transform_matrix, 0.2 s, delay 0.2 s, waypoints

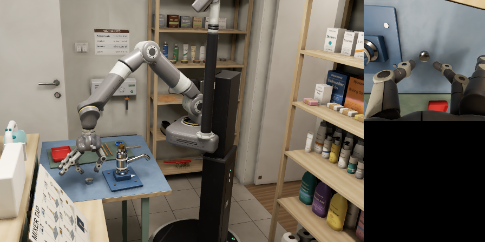R 384 494 74, 2 3 -100, 67 74 3, 43, tips 0 -34 176, 30 124 158, 0 32 178, -30 124 158. Base. Camera -563 1661 834, 37 -87 -33, -91 -40 5
matrix: -0.744 0.668 0.020 0.384 0.668 0.744 0.027 0.494 0.003 0.034 -0.999 0.074; gripper: 0.043; thumb: 0.000 -0.034 0.176; index: 0.030 0.124 0.158; middle: 0.000 0.032 0.178; ring: -0.030 0.124 0.158
base: 0.000 0.000 0.000

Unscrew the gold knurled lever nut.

matrix: -0.744 0.668 0.018 0.384 0.668 0.744 0.024 0.495 0.003 0.030 -1.000 0.112; gripper: 0.044; ring: -0.030 0.125 0.157
base: 0.000 0.000 -0.001
